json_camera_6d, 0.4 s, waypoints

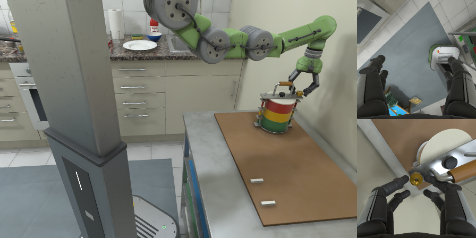R 519 -122 1000, -3 83 56, -92 -24 30, 30, tips 18 -23 147, 18 24 146, -18 23 146, -18 -22 146. L -462 -338 1261, -3 83 56, 83 33 -44, 126, tips 18 74 147, 18 -74 147, -18 -74 147, -18 74 147. Base. Camera 629, 3 -83 -56
{"right": {"position": [0.519, -0.122, 1.000], "rotation": [-0.380, 0.505, -0.775, -0.924, -0.235, 0.300], "gripper": 0.030, "thumb": [0.018, -0.023, 0.147], "index": [0.018, 0.024, 0.146], "middle": [-0.018, 0.023, 0.146], "ring": [-0.018, -0.022, 0.146]}, "left": {"position": [-0.462, -0.338, 1.261], "rotation": [0.551, -0.450, 0.703, 0.834, 0.328, -0.444], "gripper": 0.126, "thumb": [0.018, 0.074, 0.147], "index": [0.018, -0.074, 0.147], "middle": [-0.018, -0.074, 0.147], "ring": [-0.018, 0.074, 0.147]}, "base": [0.000, 0.000, 0.000]}

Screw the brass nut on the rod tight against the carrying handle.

{"right": {"position": [0.520, -0.122, 1.000], "rotation": [-0.406, 0.502, -0.764, -0.913, -0.253, 0.319], "gripper": 0.024, "thumb": [0.019, -0.019, 0.147], "index": [0.018, 0.021, 0.146], "middle": [-0.018, 0.015, 0.146], "ring": [-0.018, -0.017, 0.147]}, "left": {"position": [-0.462, -0.338, 1.261], "rotation": [0.551, -0.451, 0.703, 0.834, 0.327, -0.444], "gripper": 0.126, "thumb": [0.018, 0.074, 0.147], "index": [0.018, -0.074, 0.147], "middle": [-0.018, -0.074, 0.147], "ring": [-0.018, 0.074, 0.147]}, "base": [0.000, 0.000, 0.001]}
